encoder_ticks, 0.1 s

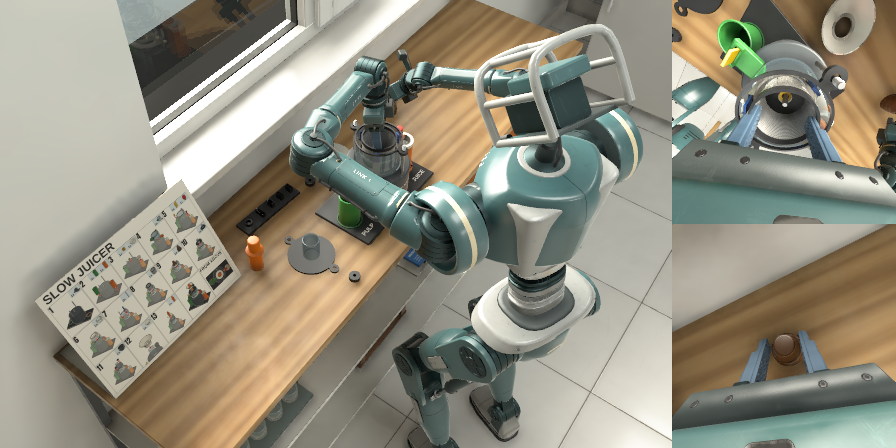R joints 73 17 -92 44 -121 38 37, 736 -169 843, 64 6 -76, 10 -100 1, 40. L joints 98 25 -96 88 -75 85 112, 475 62 1002, -9 -10 -99, 77 -64 0, 62. Torso joints 402. Base. Camera -565 865 2271, 53 -34 -78, -55 -84 0
2878,2237,1006,2544,671,2485,2467,40,3166,2329,958,3048,1192,3015,3327,62,402,0,0,2048

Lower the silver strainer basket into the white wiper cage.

2878,2238,1005,2545,670,2485,2467,40,3158,2330,953,3050,1186,3007,3327,65,402,0,0,2048
